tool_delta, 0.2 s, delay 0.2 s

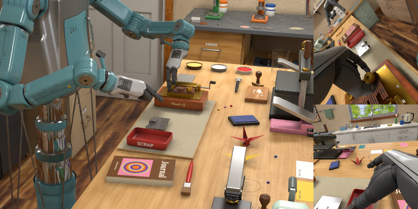R -30 573 1521, 33 65 68, 92 -5 -39, 72, tips 15 -12 123, 16 106 124, 6 44 75. L 73 662 1896, 0 100 0, 24 1 97, 17, tips 12 -24 124, 19 -68 125, 7 -44 70. Base. Camera 755, 1 36 93, 100 -2 0

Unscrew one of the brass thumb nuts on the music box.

R500500500500500500499t500500500i500500500m500499501 L500500500500500500484t490488500i510512499m500500500 B500500500
